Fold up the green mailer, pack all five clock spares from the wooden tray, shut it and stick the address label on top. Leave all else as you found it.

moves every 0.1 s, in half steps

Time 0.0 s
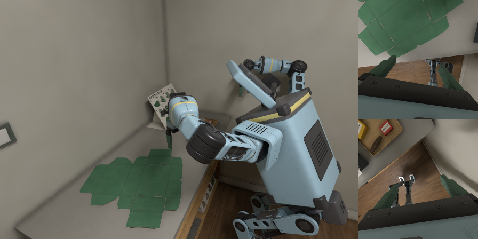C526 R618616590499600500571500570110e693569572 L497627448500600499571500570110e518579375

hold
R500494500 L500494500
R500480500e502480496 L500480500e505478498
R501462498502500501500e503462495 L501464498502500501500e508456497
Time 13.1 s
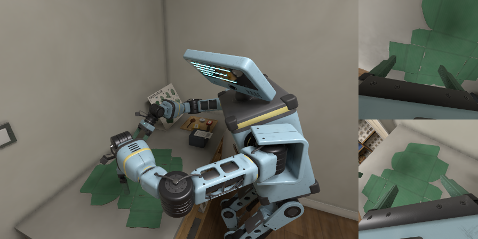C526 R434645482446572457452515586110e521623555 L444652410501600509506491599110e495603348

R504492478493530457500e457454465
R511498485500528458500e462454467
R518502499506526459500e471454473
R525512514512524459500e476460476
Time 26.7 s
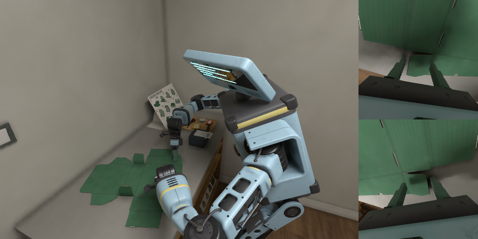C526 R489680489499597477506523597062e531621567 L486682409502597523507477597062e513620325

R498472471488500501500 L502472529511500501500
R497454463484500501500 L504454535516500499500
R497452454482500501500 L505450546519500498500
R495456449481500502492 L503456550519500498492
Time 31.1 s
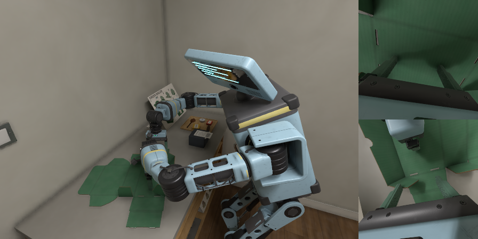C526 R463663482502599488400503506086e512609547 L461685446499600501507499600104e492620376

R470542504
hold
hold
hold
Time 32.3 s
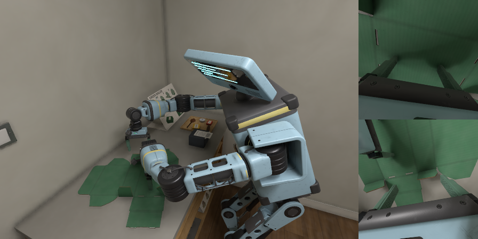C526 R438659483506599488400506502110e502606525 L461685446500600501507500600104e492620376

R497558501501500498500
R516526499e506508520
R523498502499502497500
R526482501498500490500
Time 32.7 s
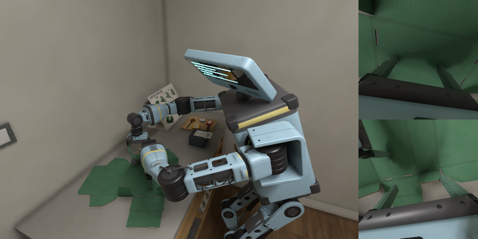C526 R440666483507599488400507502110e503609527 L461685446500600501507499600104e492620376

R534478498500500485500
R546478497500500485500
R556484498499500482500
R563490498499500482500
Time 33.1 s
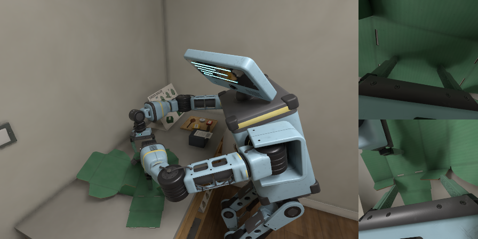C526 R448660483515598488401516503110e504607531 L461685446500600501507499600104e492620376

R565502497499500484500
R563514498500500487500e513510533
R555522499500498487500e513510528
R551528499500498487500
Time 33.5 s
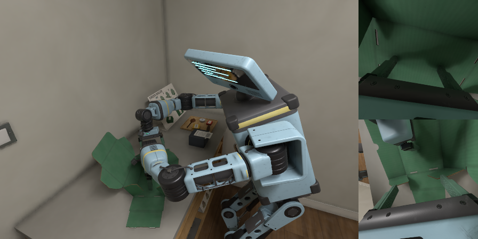C526 R461659482521597487402521502109e508608540 L461685446499600501507499600104e492620376

R545534499501500489500
R536540499501500494500
R522538501501500498500
R503532504502500501489
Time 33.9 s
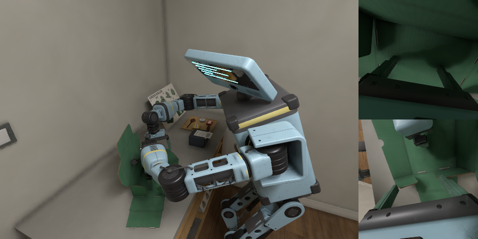C526 R469663482520597487402521502108e511611545 L461685446499600501507499600104e492620376

R488526503502500496500
R479522501501500489476
R478524501501500489500
R480524500502500492484
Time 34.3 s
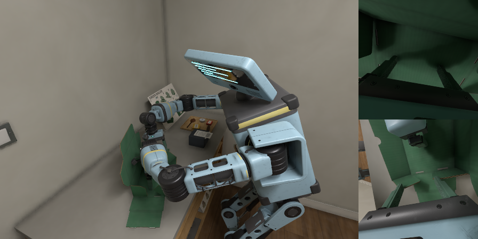C526 R466664482524596487403525502079e509611542 L461685446499600501507499600104e492620376

R478524501
R480524500499500502486
R477526502500502509500
R481526502501502512489
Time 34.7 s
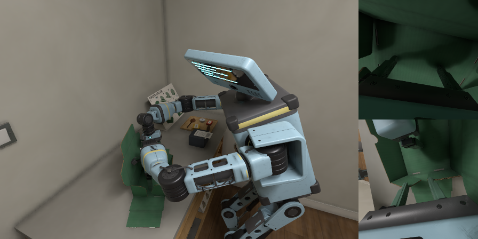C526 R463665482523596487403524502051e508612540 L461685446499600501507499600104e492620376

R481528502502500519500
R484526501502500525494
R484528501501500521500
R490526502500500509489
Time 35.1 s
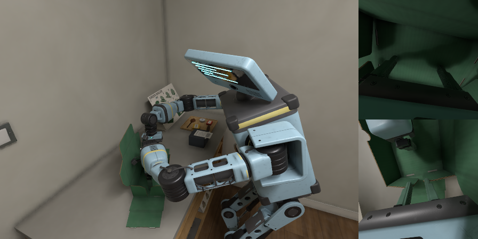C526 R460666482509599487401510502032e510612543 L461685446499600501507499600104e492620376

R492530503
R493530501 L502528496498500499460
R492532503 L502502496498500499460
L503460495499500497460
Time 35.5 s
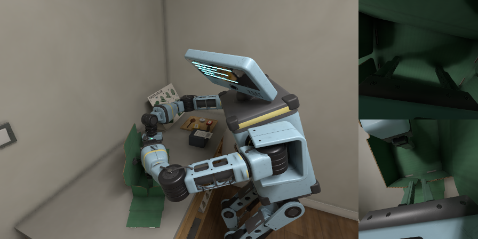C526 R460668482507599487400508502019e510613544 L462685446500600500507500600087e492620375

L495416496500500500467e489450486
L496400498
R496530503 L498414481
L494436455502500496500
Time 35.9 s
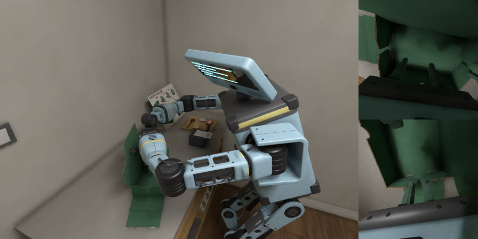C526 R460668482507599487400508502019e510613544 L462666443499600500507500600054e490610371

L489462429504500497500
L489486411
L490500403504500497500
L488504402505500498500e531496411
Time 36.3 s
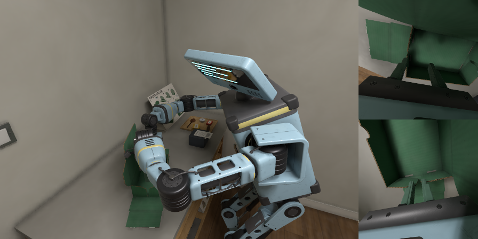C526 R460668482507599487400508502019e510613544 L460660425500600503507497600054e493608354

L488504402504500500500
L490504403503500499500
L490516403504500497500
L489528405
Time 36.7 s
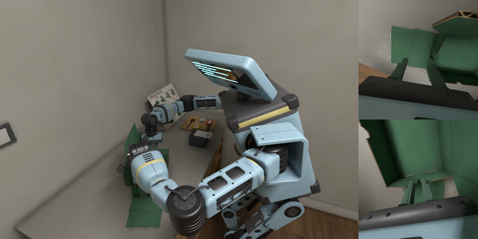C526 R460668482507599487400508502019e510613543 L459661403500600506507494600054e502608336

L489544411
L489558420500500500500e537510453
L491548443
L496522476
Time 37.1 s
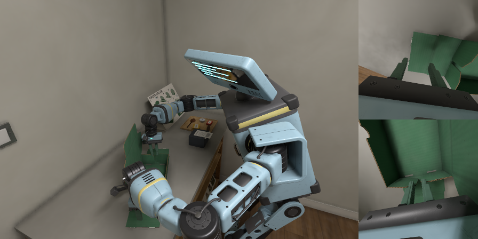C526 R460668482507599487400508502019e510613544 L458671386500600507507493600054e509610326

L497506496
hold
hold
hold
L495502502
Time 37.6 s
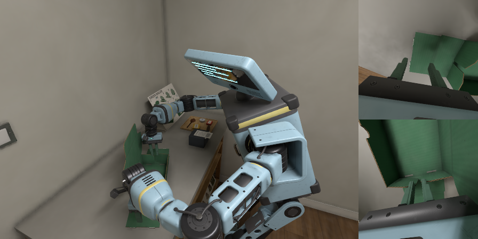C526 R460668482507599487400508502019e510613544 L458671386500600507507493600054e510610326

L492504503
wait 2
L496504500
hold
L496506500
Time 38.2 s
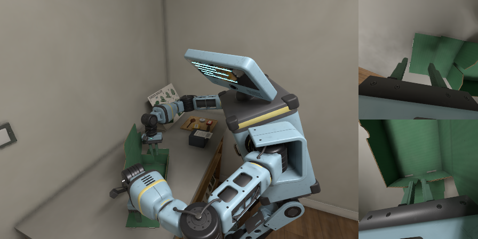C526 R460668482507599487400508502019e510613544 L457672386500600507507493600054e509610327

L499528502500498500500
L502556501500496500500
L502560501
L500548500500496500500
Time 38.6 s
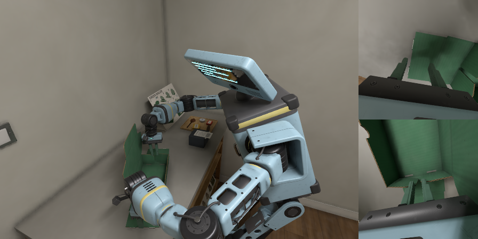C526 R460668482507599487400508502019e510613544 L458682386500600507505493600054e510614327

L499536502
L499526502
L498516499
hold
hold
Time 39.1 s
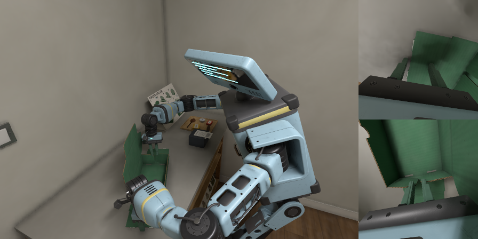C526 R460668482507599487400508502019e510613543 L458686386500600507503493600054e510617327

L497506512
L498504523
L498504523
hold
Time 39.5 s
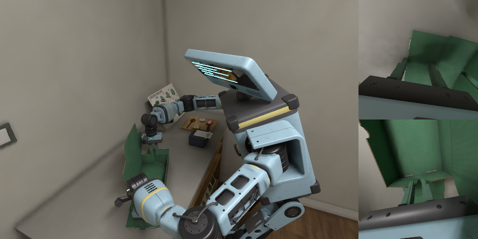C526 R460668482507599487400508502019e510613544 L459686388500600506503494600055e509617329

L498504510503500499500
hold
L498502510
L498488510
L499470513
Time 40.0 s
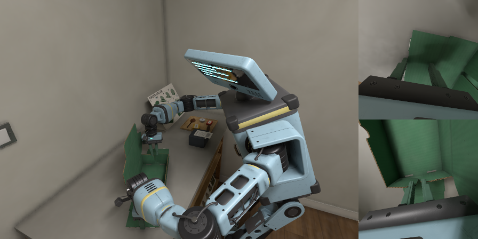C526 R459668482507599487400508502019e510613544 L459685388500600505503495600055e509617329

L497458521e494478499
L498454528
L498454537
L499460546
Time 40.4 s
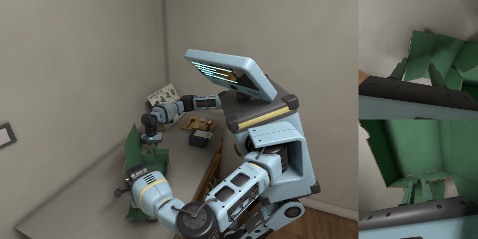C526 R459668482507599487400508502019e510613544 L459675391500600505503495600055e507612330

L498468552
L500476553
L498490537
L498502519
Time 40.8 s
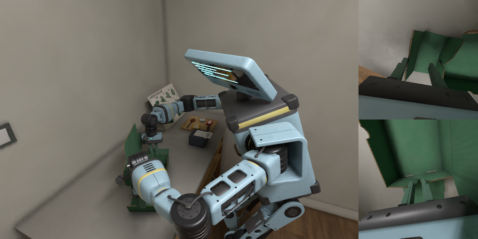C526 R460668482507599487400508502019e510613544 L459668399500600505503495600055e503611334

hold
hold
L496488465503500499460
L494474422503500499460
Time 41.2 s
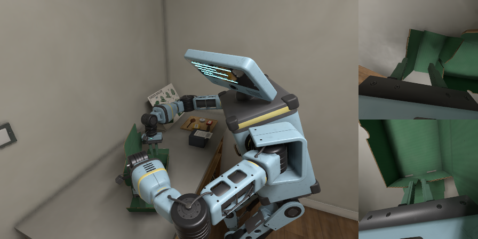C526 R459668482507599487400508502019e510613544 L459667397500600506503494600054e505610332

L492484404503500499460e547480438
L493512411503500499460
L494548438
L495576467
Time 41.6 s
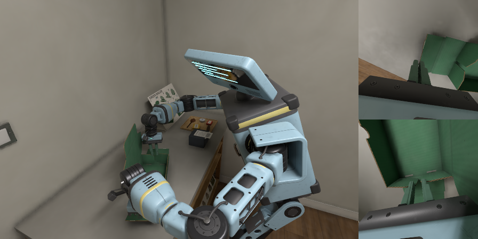C526 R459668482507599487400508502019e510613544 L458667380500600507503493600004e513609322

L496584489
L496576505
L496544522
L498508537
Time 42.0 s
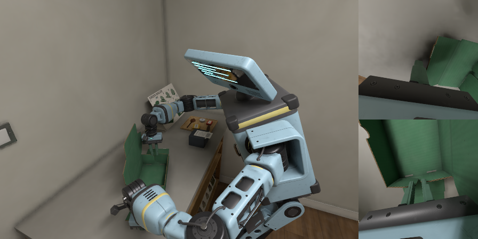C526 R459668482507599487400508502019e510613544 L458684380500600507503493600000e513615324

L498474547e477488520
L498462556
L500488562
L499522559504502500500
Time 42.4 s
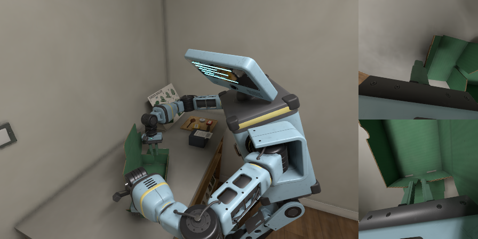C526 R460668482507599487400507502019e510613543 L459677389500600507503493600000e509613328

L499534550
L500538548
L495490540
L496458531
